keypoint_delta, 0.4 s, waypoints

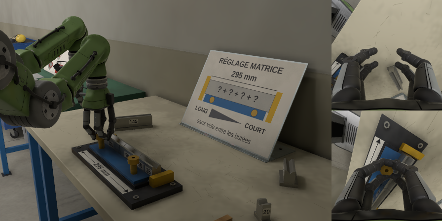R -199 367 948, 0 100 0, 46 0 89, 0, tips 19 -8 146, 18 1 142, -18 9 148, -18 2 143. L -314 325 1194, 0 100 0, 16 0 99, 42, tips 18 29 147, 18 -29 147, -18 -29 147, -18 29 147. Base. Camera 441, 0 29 96, 100 1 0

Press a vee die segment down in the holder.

R499500499500500501502500500t499512493i500492496m500474487r500513493 L500500500t500499500i500500500m500500500r500500500 B500500500
